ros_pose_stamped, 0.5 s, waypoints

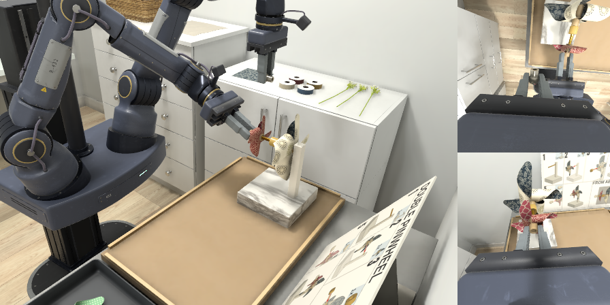R 510 108 184, 90 -12 -42, -13 -99 0, 17. L 494 211 295, 1 0 -100, -12 -99 0, 19. Base. Camera 863 -612 600, -42 75 -51, 86 51 3
right_pose: {position: {x: 0.5097, y: 0.1084, z: 0.1836}, orientation: {x: 0.841, y: -0.054, z: 0.538, w: 0.034}}
right_gripper: {position: 0.0167}
left_pose: {position: {x: 0.4938, y: 0.2113, z: 0.2946}, orientation: {x: -0.998, y: 0.061, z: -0.003, w: 0.001}}
left_gripper: {position: 0.0194}
base: {forward: 0.0000, left: 0.0000, turn_left: 0.000}

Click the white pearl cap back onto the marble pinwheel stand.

right_pose: {position: {x: 0.5353, y: 0.1048, z: 0.1837}, orientation: {x: 0.845, y: -0.050, z: 0.532, w: 0.031}}
right_gripper: {position: 0.0000}
left_pose: {position: {x: 0.4940, y: 0.2106, z: 0.2946}, orientation: {x: -0.998, y: 0.062, z: 0.000, w: -0.001}}
left_gripper: {position: 0.0000}
base: {forward: 0.0002, left: 0.0000, turn_left: 0.001}
